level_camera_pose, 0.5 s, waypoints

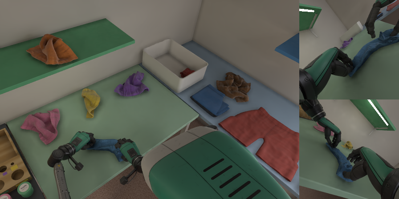R -56 977 565, -34 83 45, -49 -56 67, 42, tips 15 18 125, 21 75 125, 4 75 125, -13 75 121, -28 77 109. L -204 995 618, 27 86 43, -44 51 -74, 0, tips 15 -40 124, 21 -53 125, 4 -53 125, -13 -49 122, -28 -50 109. Base. Camera 1015, 6 72 69, 100 -9 0
R486744391466583545451444567042t500500500i500500500m500500500r500500500l500500500 L449749404527586543456551426000t500500500i500500500m500500500r500500500l500500500 B500500500

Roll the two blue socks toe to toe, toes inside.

R488743390454564561462423552044t500498499i500501500l500501500 Lt500502501
